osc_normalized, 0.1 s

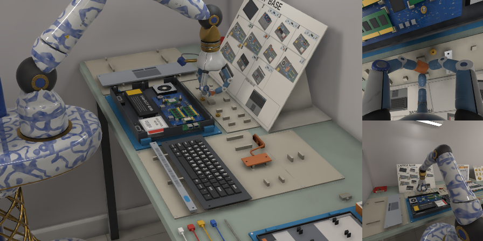R 584 -9 24, 0 0 -100, 71 70 0, 27, tips 0 -22 132, 19 11 132, -18 10 132. Base. Camera -69 -1615 832, 29 84 -46, 94 -34 -3

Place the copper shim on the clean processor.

[-0.059, 0.013, 0.031, 0.000, -0.001, 0.099, 0.82, 0.000, 0.000, 0.000, 0.000, 0.000, 0.000, 0.000, 0.000, 0.000, 0.000, 0.000, 0.000]
